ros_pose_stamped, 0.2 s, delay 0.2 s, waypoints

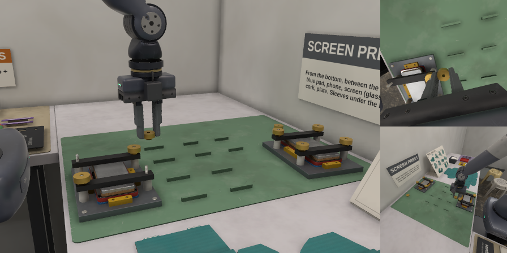R 418 32 85, 1 1 -100, 100 9 1, 26. Base. Camera 236 -635 320, 37 88 -31, 92 -38 1
pose: {position: {x: 0.4179, y: 0.0317, z: 0.0855}, orientation: {x: 0.676, y: 0.737, z: 0.005, w: 0.000}}
gripper: {position: 0.0255}
base: {forward: 0.0000, left: 0.0000, turn_left: 0.000}

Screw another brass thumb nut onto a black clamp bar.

pose: {position: {x: 0.3888, y: -0.0645, z: 0.1055}, orientation: {x: 0.366, y: 0.931, z: 0.001, w: 0.004}}
gripper: {position: 0.0233}
base: {forward: 0.0000, left: 0.0001, turn_left: 0.000}
